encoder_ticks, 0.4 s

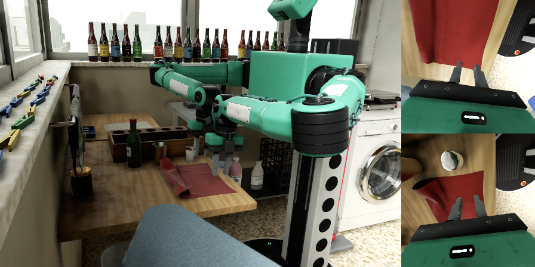R joints 89 26 -98 128 -101 85 17, 396 -49 63, 7 -1 -100, -99 7 -7, 29. L joints 86 40 -97 133 78 -85 0, 404 121 62, 7 -1 -100, -100 7 -7, 28. Torso joints 592. Camera 828 925 450, -38 -88 -28, -92 39 3
3055,2349,929,3510,901,3018,2241,29,3031,2503,948,3562,2932,1079,2049,28,592

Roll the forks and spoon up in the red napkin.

3047,2356,940,3498,941,3011,2219,29,3029,2501,956,3545,2981,1075,2029,28,592
